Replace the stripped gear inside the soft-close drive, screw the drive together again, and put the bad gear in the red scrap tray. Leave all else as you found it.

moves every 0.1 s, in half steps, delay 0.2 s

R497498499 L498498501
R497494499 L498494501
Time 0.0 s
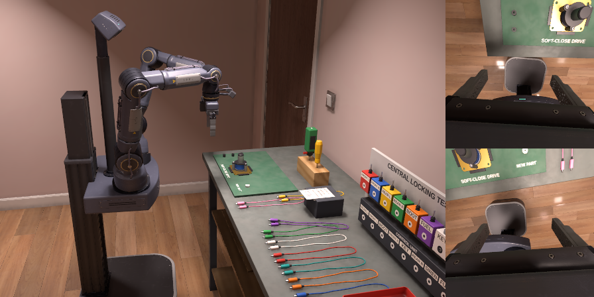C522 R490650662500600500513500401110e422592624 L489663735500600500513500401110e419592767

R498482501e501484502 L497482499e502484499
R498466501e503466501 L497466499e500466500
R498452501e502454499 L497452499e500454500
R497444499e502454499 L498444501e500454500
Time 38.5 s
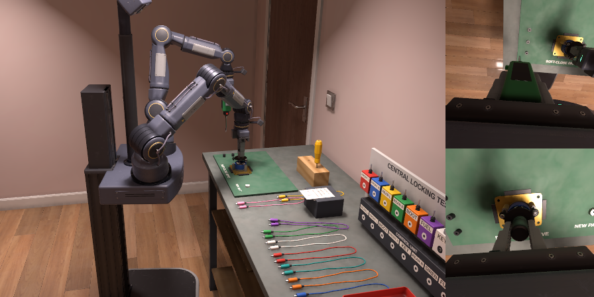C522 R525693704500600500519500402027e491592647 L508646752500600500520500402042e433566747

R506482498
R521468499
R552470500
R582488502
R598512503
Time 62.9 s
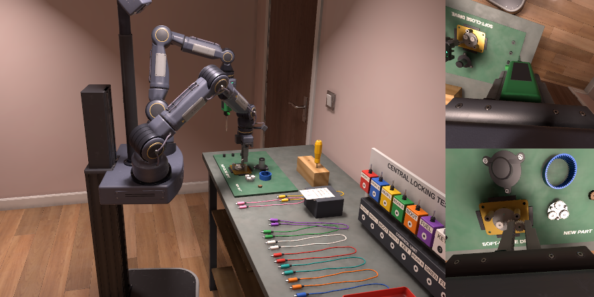C522 R528698700500600500520500402016e494596647 L509646752500600500461500592042e433566747

R499526498
R498514497
R498506497
hold
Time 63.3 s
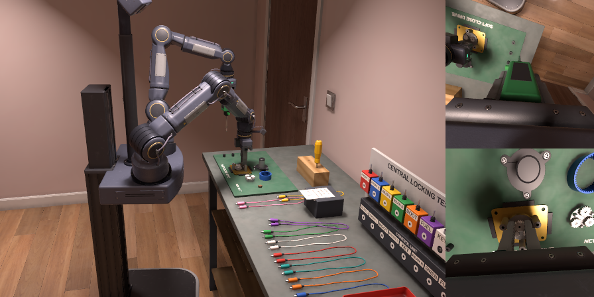C522 R528705705500600500520500402016e495600650 L509646752500600500461500592042e433566747

R499498498
hold
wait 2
R499500498
R499506498
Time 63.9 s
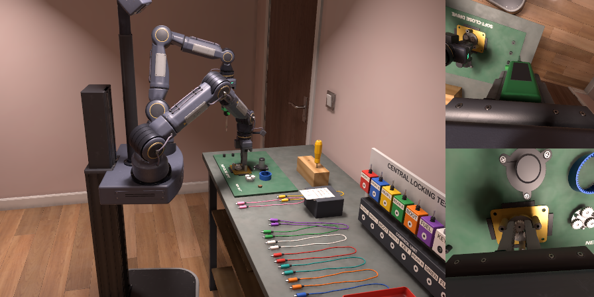C522 R528705705500600500520500402016e495600650 L509646752500600500461500592042e433566747

R498510497
R498512497
R499498498
hold
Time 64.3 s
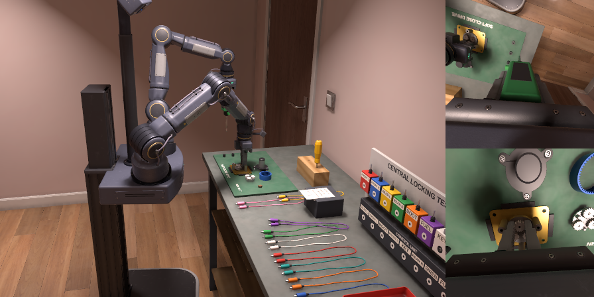C522 R528707705500600500520500402016e496601651 L509646752500600500461500592042e433566747

hold
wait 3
R496494498
R496492498
hold
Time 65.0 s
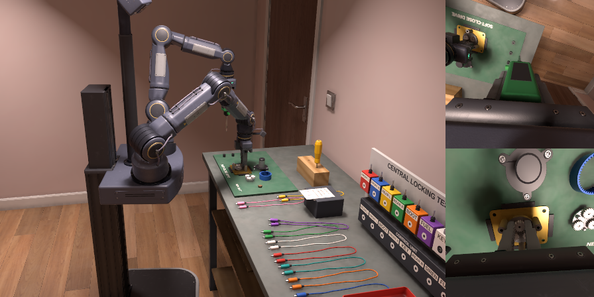C522 R528707705500600500520500402016e495600651 L509646752500600500461500592042e433566747

hold
hold
R499500498
R499502498
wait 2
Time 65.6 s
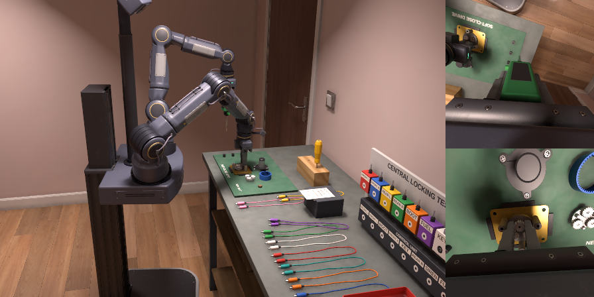C522 R528706705500600500520500402016e495600651 L509646752500600500461500592042e433566747

R499498498
hold
R499498498
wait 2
R499504498
R499508498
R498510497
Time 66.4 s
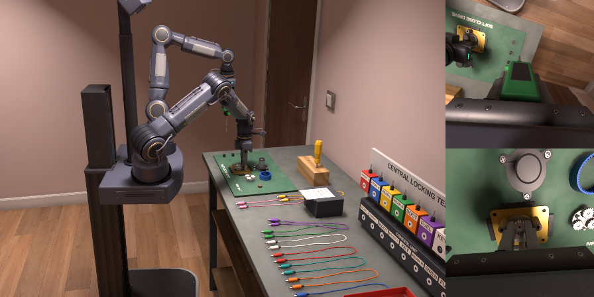C522 R528706705500600500520500402016e495600651 L509646752500600500461500592042e433566747

R499494498
hold
hold
hold
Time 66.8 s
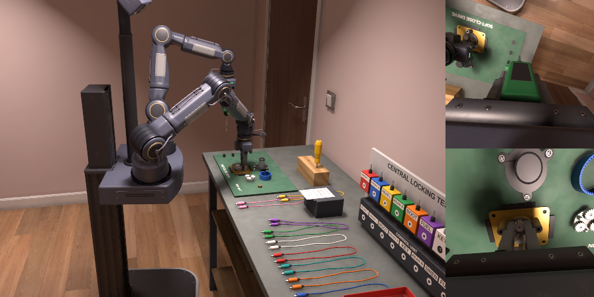C522 R528707705500600500520500402016e496601651 L509646752500600500461500592042e433566747

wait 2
R498496497
R498494497
R499494498
R497496499
hold
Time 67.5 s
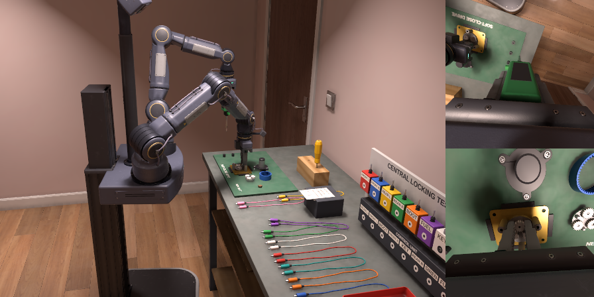C522 R528706704500600500520500402016e495600651 L509646752500600500461500592042e433566747

hold
hold
R499502498
R499508498
R498512497
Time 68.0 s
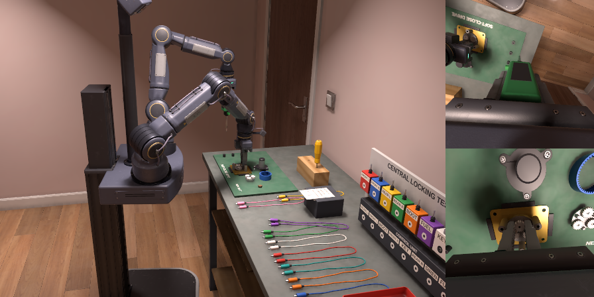C522 R528706705500600500520500402016e495600651 L509646752500600500461500592042e433566747

R498508497
R498504497500500500510
R499502498500500500504
hold
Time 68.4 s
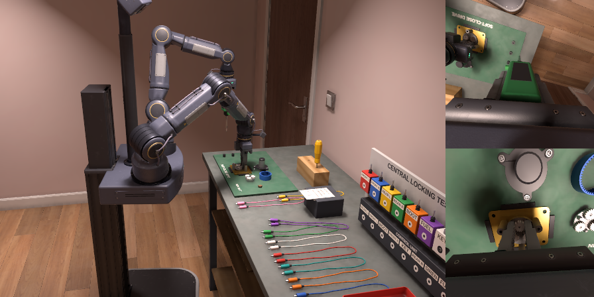C522 R528708705500600500520500402016e496601651 L509646752500600500461500592042e433566747

hold
hold
hold
hold
